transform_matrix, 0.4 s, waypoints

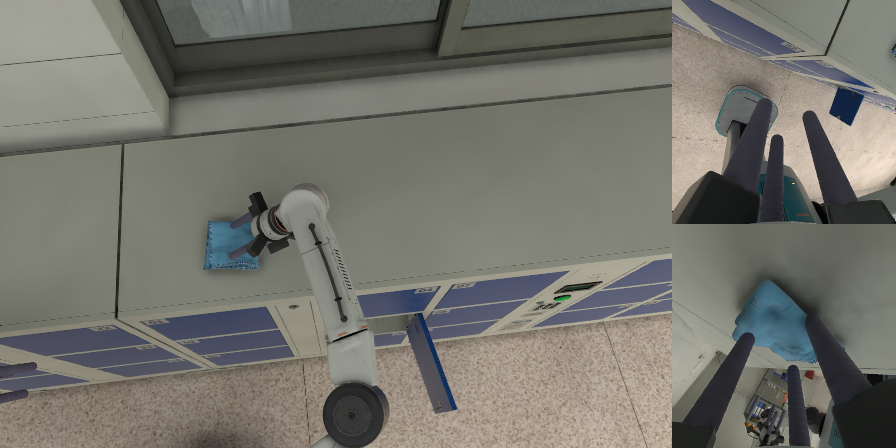R 734 -163 1039, -6 64 -77, 6 -77 -64, 69. L 401 197 1143, 24 -24 -94, 67 -66 34, 44. Camera 343 -408 2153, 37 3 -93, 6 -100 0
right matrix: 0.996 0.064 -0.057 0.734 0.086 -0.766 0.637 -0.163 -0.003 -0.640 -0.768 1.039; gripper: 0.069
left matrix: 0.707 0.665 0.240 0.401 0.707 -0.664 -0.242 0.197 -0.001 0.341 -0.940 1.143; gripper: 0.044

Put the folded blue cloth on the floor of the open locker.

right matrix: 0.996 0.071 -0.059 0.733 0.093 -0.763 0.640 -0.163 0.001 -0.643 -0.766 1.024; gripper: 0.043
left matrix: 0.707 0.665 0.240 0.401 0.707 -0.664 -0.242 0.197 -0.001 0.341 -0.940 1.144
